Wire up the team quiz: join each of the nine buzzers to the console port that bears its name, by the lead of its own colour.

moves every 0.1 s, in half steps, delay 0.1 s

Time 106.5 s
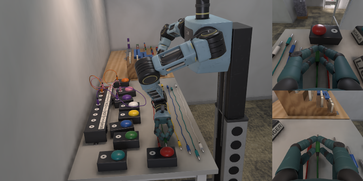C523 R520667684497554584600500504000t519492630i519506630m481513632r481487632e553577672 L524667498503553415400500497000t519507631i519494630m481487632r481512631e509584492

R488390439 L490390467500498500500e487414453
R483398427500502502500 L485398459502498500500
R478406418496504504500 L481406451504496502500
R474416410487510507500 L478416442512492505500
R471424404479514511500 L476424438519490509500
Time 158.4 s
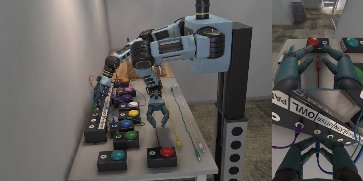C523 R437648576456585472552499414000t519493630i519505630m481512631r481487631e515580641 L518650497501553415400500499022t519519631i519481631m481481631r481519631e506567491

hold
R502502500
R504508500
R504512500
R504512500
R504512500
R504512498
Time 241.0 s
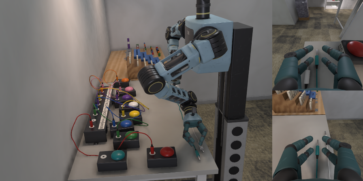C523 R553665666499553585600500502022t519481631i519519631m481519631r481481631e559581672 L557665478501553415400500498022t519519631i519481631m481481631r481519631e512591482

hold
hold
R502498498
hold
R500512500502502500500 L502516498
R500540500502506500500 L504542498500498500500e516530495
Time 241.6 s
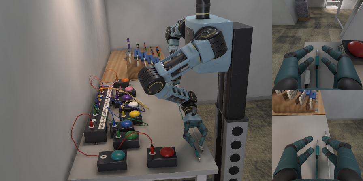C523 R553665666499553585600500501022t519481631i519519631m481519631r481481631e559581672 L557665478501553415400500498022t519519631i519481631m481481631r481519631e512591481

R500552500500508500500 L504554498e523540494
R500544498 L504546498500498500500e519532493
R500528498 L502530498e512520497
R502516498 L502518498
R504508498
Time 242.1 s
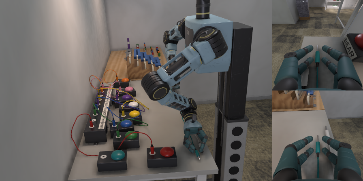C523 R553674666502553585600500498022t519481631i519519631m481519631r481481631e555587669 L558674478503553415400500497022t519519631i519481631m481481631r481519631e516597481

hold
R502500498
hold
Rt500504500i500496500m500495500r500504500 Lt500495500i500505500m500505500r500495500
hold
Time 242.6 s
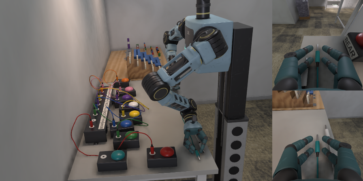C523 R553675666502553585600500498022t519481631i519519631m481519631r481481631e554588669 L558675478503553415400501497021t519519631i519481631m481481631r481519631e516598481

Rt500505500i500496500m500495500r500505500 Lt500495500i500505500m500505500r500495500
Rt500505500i500496500m500495500r500505500 Lt500495500i500505500m500505500r500495500
Rt500505500i500496500m500495500r500504500 L502502498t500495500i500505500m500505500r500494500
Rt500505500i500496500m500495500r500505500 Lt500495500i500505500m500501500r500497500
Rt500505500i500496500m500499500r500499500 Lt500495500i500505500r500499499
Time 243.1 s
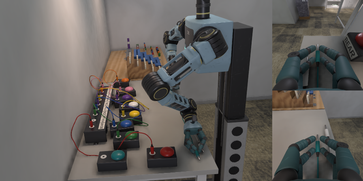C523 R553675666502553585600500498008t519489631i519513631m481514632r481486631e554587669 L558675478502553415400500497005t519510631i519489631m481487632r481514632e516598481

Rt500505500i500496500m500500499 Lt500495500i500505500m500500499
Rt500505500i500496500m500500499r500500499 L502502498t500498500i500503500m500502499r500497499
Ri500496500 Lt500498499i500504498m500507498r500492498
Ri500495500 Lt500495497i500509495m500512496r500487496
Rt500502499i500496499m500496499r500504499
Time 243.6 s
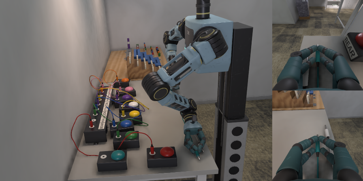C523 R553675666502553585600500498000t519495631i519508631m481514631r481486631e554587669 L558675478502553415400500497000t519506631i519493631m481488631r481514632e516598481

Rt500503498i500496497m500494498r500505498 Lt500499499i500503498m500505498r500493498
Rt500504498i500495497r500506498 Lt500499499m500505498
Rm500494498
Li500503499
hold
R500496498 L502498498
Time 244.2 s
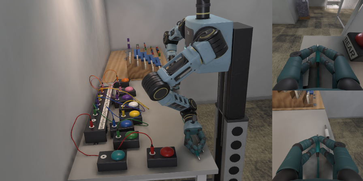C523 R553675666502553585600500498000t519495631i519508631m481513631r481487631e554587669 L558675478502553415400500497000t519507630i519493630m481488631r481514632e516598481

R494474496 L496476500
R487446491t500503499i500496499 L488448501
R475416484i500496499 L474418498
R460398477498502502500i500496498 L460400495502498502500
R446390470496508502500t500502499 L445392488508496505500
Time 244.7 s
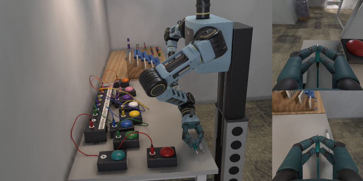C523 R550664665502554584600500498000t519495631i519508631m481513631r481487631e557583671 L554664478503553416400500497000t519507630i519493630m481488631r481513632e514593478

R438396466496514504500e495456510 L437396482514494507500
R436412463494518502500e468458502 L439412480514492507500
R440430466494518502500e450460494 L443430482510490505500
R444438468492518501500e447456490 L447440482508490505500
R436436465486518505500e464460493 L435440479510486505500
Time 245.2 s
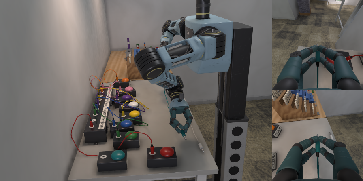C523 R536644657511559580599501486000t519495631i519508631m481513631r481487631e554572673 L541644475505562421400497491000t519507630i519493630m481487631r481513632e511569463

R425432457477516510500e478464496 L424434473514484503500
R417432450471512518500e488470497 L416434470522484506500
R416436446468508524500e492474499 L416438468527486510500
R418444444468506528500e486476497 L420444468533490516500
R418452444470506530500 L422450468535494522500
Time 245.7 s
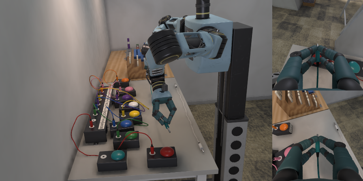C523 R518630646510575565596508475000t519495631i519508631m481513631r481487631e549564672 L523630470511574434403495478000t519507630i519493630m481487631r481513632e524550444

R416456440470510528500 L422456468534496526500e601510427
R412458434468512524500 L418458468532494526500e590528440
R409460427469516520500 L416462468531490522500e573536453
R407464423469518518500t500502499i500497499 L416464470531488520500e552526472
R409470419467518520500 L418470472531486518500e537510483
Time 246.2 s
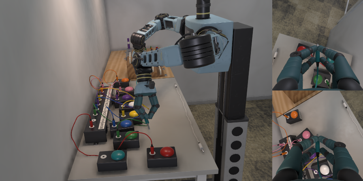C523 R498621631500589545591519462000t519495631i519508631m481513631r481487631e542559669 L503621464500590457406486469000t519507630i519493630m481487631r481513632e546552428

R412474416467518520500 L421474476533486518500
R416476414465518520500 L427476481533486518500
R418480410465518520500 L433478485533486516500
R422484406466518522500i500497498e453490459 L437484488533486516500
R425490402466518522500 L440488492535486516500
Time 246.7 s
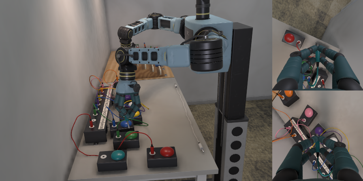C523 R477615611492597521581519445000t519495631i519508631m481513631r481487631e529556661 L486615459492598481412484455000t519507630i519493630m481487631r481513632e552554425

R427494399466518522500 L444494494535486518500
R431498397467518520500 L448498496533486516500
R435504395467518520500 L452504501533488516500
R437510395467518520500 L456508505533486516500
R439516393467518520500 L459516507533486516500
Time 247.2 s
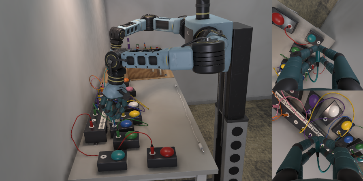C523 R460614587478598498569514429000t519495631i519508630m481513631r481487631e519557650 L472615458481598506419488442000t519507630i519493630m481487631r481513632e553555425

R443522392467518520500e466522447 L463522509531486516500
R447530392469518520500 L469534512531488516500
R451540394469516520500 L473544514529488514500
R455554399471516518500 L477560514529488514500
R459566403473514516500 L479574517527488512500
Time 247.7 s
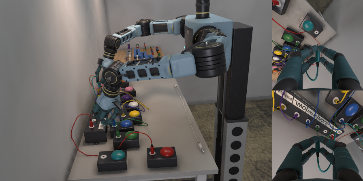C523 R446620561464591479557504418000t519495631i519508630m481513631r481487631e510562637 L463621461468591527427494432000t519507630i519493630m481487631r481513632e554557424

R466582413481510513500i500496499 L483594517519490509500
R471594428487506509500 L489608515512494505500
R482596449e492546437 L495612514
R490590469 L499606512e455528519
R497570488 L503582508e461520517
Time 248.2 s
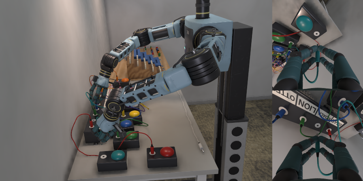C523 R438638543456585471552498415000t519495631i519508631m481513631r481487631e506574621 L459643463462585536431499428000t519507630i519493630m481487631r481513632e549563426

R502546498 L506554506
R504526502 L506530504
L506514504
R504506502
hold
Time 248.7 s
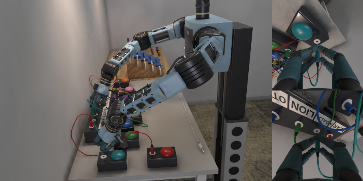C523 R438647542456585471552498415000t519495631i519508631m481513631r481487631e507578617 L459653464462585536431499428000t519507630i519493630m481487631r481513632e544565428

hold
hold
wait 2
R504498504 L504498504
R504500506 L504496506
hold
